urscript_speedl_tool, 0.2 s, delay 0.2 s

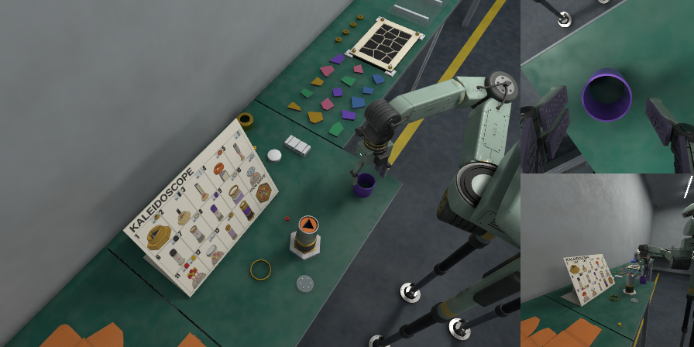R 298 999 604, 4 99 -10, -92 0 -39, 80. Base. Camera 1088, -2 85 52, 100 3 0

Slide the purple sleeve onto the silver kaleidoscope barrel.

speedl(in_tool([-0.007, 0.000, 0.054, 0.00, 0.00, 0.00]), a=5)
rq_move(84)
set_base([0.000, 0.000, 0.00])
